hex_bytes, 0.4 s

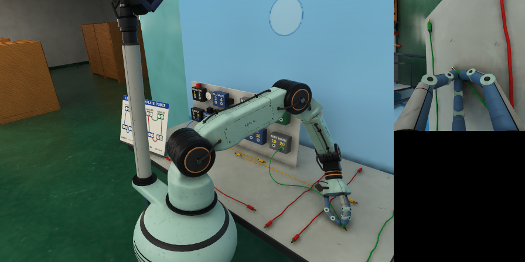R 475 720 717, -4 71 -70, 5 70 71, 6, tips 0 -12 146, 10 3 145, -10 3 145. Base. Camera 738, -3 41 91, 100 7 0

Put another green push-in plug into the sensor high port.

7FD717714800800800FFF800800800800800800800800800800800800
